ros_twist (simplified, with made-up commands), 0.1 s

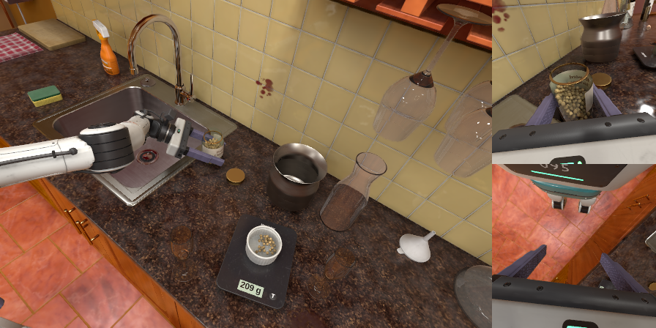R 300 54 304, 0 0 -100, 0 100 0, 128. L 500 687 32, 92 8 -38, 8 -100 0, 70. Camera 565 48 677, 3 69 -73, 99 9 12

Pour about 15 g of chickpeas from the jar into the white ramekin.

right_twist: {linear: {x: 0.000, y: 0.000, z: 0.000}, angular: {x: 0.00, y: 0.00, z: 0.00}}
right_gripper: {position: 0.128}
left_twist: {linear: {x: 0.001, y: 0.003, z: -0.010}, angular: {x: 0.03, y: 0.02, z: 0.00}}
left_gripper: {position: 0.110}
